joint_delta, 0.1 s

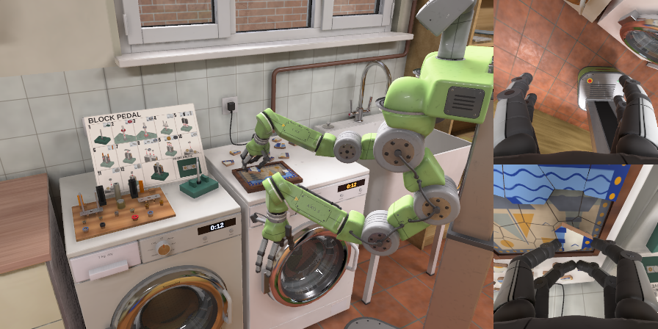R joints -15 24 46 40 131 107 100, 703 -102 908, 40 -17 -90, 50 86 7, 42, tips 19 -28 147, 18 30 147, -18 7 141, -18 -7 141. L joints 11 -38 67 83 58 -145 136, 381 258 810, 0 0 -100, 0 -100 0, 126, tips 18 74 147, 18 -74 147, -18 -74 147, -18 74 147. Torso joints 662. Base. Camera -82 1109 1603, 50 -75 -43, -83 -55 -1

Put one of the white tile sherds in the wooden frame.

R492547456477516465529486t500517495i500476493m500499500r500501500 L500498501501501499500500 B500500500
